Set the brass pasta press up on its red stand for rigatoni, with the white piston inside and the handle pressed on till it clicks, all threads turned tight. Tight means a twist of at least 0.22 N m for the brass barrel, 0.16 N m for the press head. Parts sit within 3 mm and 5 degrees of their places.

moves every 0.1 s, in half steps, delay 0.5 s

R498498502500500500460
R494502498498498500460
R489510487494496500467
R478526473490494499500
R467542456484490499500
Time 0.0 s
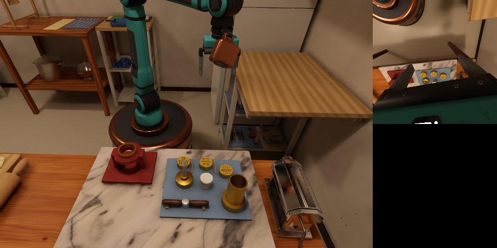C540 R531586426500600500600500505110

R454558439478486497500
R447572426472480496500
R440580415466478494500
R437586411464478493500
R436586408465478493500
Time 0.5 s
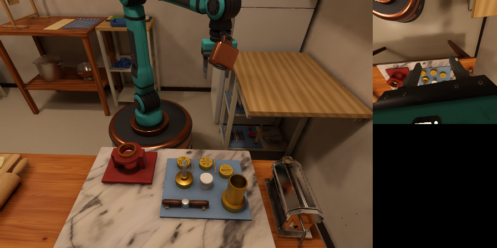C540 R529589423500600497600500508069

R435586407465478492500
R436586408465478490500
R437586410465478490500
R441582415467478490500
R445576421471480490500
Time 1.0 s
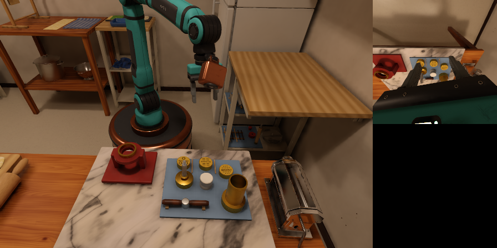C540 R518605406506597477598500522069

R452566432475482490500
R459554442479486490500
R468540455483490493500
R476528469487494495500
R486516481491496496500
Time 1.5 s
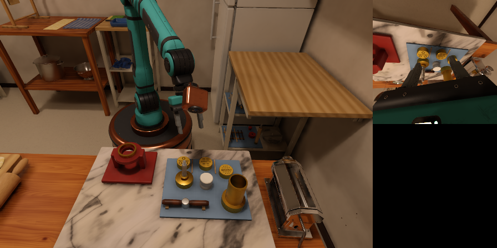C540 R505624387518588457592500538069

R491506492
hold
hold
hold
hold
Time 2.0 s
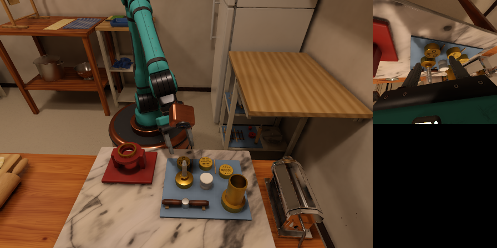C540 R498634376527581448589500546069

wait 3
R500496502
R501496504
hold
hold
R500496502
hold
hold
R501508496
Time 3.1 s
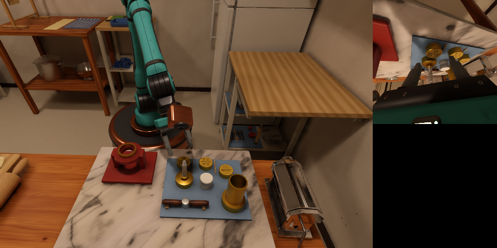C540 R497635376528580447588500547069

R504520489
R508536481
R511546478
R510544482
R509532486
R506516493
hold
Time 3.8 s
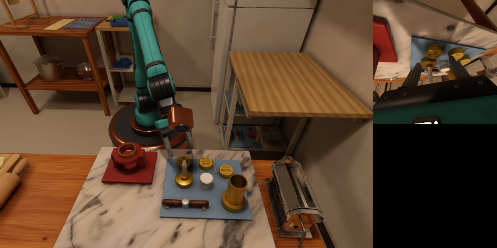C540 R498636375528580447588500547069

hold
R498498502
hold
hold
R500498502500500500460
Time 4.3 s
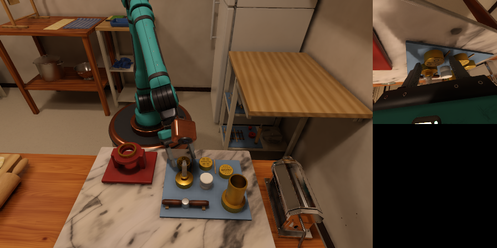C540 R500644371528580447588500547069

R500498502500500500460
R500498502500500500460
R500496502500500500490
R500490500500500500490
R500478500500500500490
R496456501
R487430502500502500500
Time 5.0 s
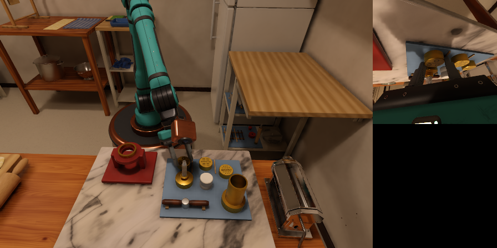C540 R500644371528580447588500547046

R467410503500504500500
R438404502500510500500
R408408500498516500500
R384422499498520500500
R373432498498522500500
R367440497500524502500
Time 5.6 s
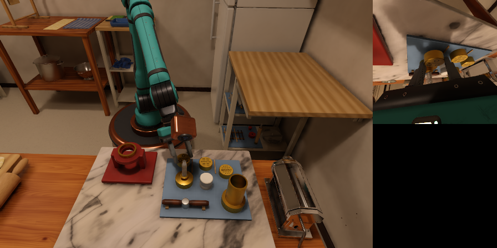C540 R499639371528580447589500546046

R370444498500522502500
R378448499500522502500
R396464499500518500500
R418486500500516502500
R444508502
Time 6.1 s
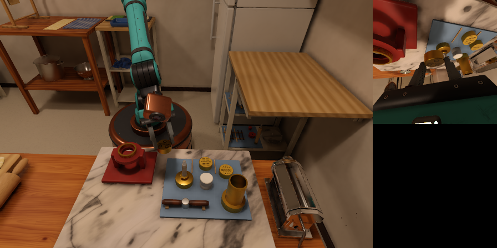C540 R481621371523580444593500537046

R470522501
R488520503498502500500
R498512502
hold
R500498502500500500500
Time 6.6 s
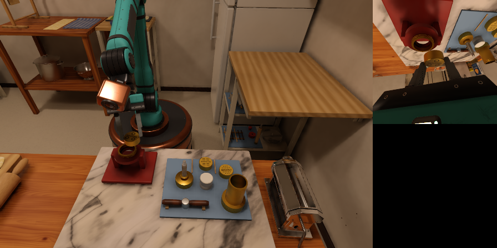C540 R457613370514580442597500523046

hold
hold
hold
hold
R498506502
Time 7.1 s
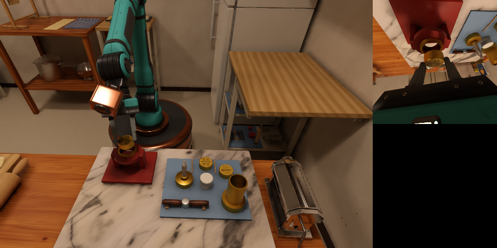C540 R453616370512580441598500521046

R496514500
R496522500
R496524502
R498522502
R498520502
R500518502
